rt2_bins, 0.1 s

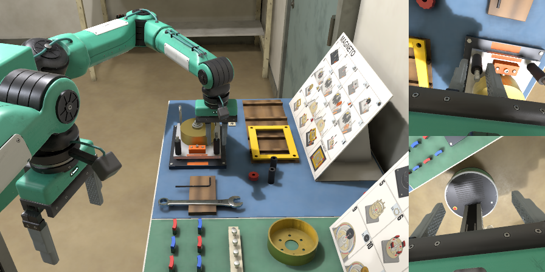R 404 -130 284, 0 0 -100, 0 -100 0, 110. L 449 436 65, 0 0 -100, -95 -31 0, 30. Base. Camera 730 -471 731, -27 78 -57, 95 31 -2

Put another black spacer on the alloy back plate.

0 128 128 128 128 128 128 0 129 127 137 128 128 128 186 128 128 128
